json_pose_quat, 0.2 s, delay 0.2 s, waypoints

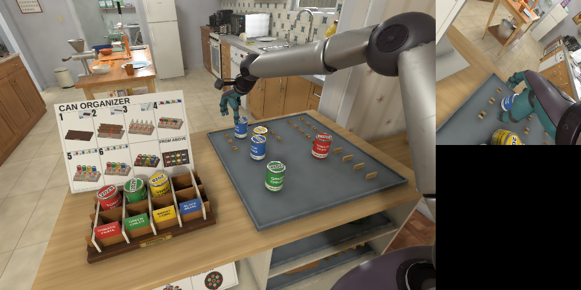R 741 128 143, 0 0 -100, 98 17 0, 68, tips 15 5 124, 24 88 125, 6 89 125, -10 40 66, -21 39 60. Base. Camera 32 382 528, 79 -22 -57, -30 -95 -5
{"arm": {"position": [0.741, 0.128, 0.143], "rotation": [0.001, -0.643, -0.766, 0.002], "gripper": 0.068, "thumb": [0.015, 0.005, 0.124], "index": [0.024, 0.088, 0.125], "middle": [0.006, 0.089, 0.125], "ring": [-0.010, 0.040, 0.066], "little": [-0.021, 0.039, 0.060]}, "base": [0.000, 0.000, 0.000]}

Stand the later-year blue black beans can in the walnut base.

{"arm": {"position": [0.784, 0.065, 0.134], "rotation": [-0.002, -0.616, -0.787, -0.002], "ring": [-0.010, 0.040, 0.065], "little": [-0.022, 0.039, 0.059]}, "base": [-0.001, 0.001, 0.000]}
